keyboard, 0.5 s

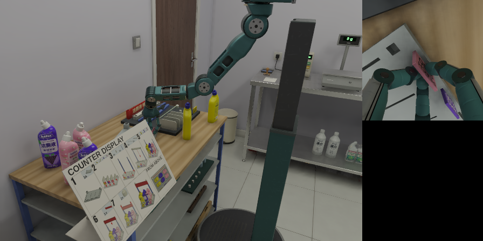R -146 671 1342, 4 100 -6, 30 -7 -95, 0, tips 0 -7 150, 11 6 153, -5 3 151. Base. Camera 718, 1 41 91, 100 -2 0

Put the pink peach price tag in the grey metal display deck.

> f2 x1 thumb 0 -18 10 index 21 12 15 middle -22 12 16
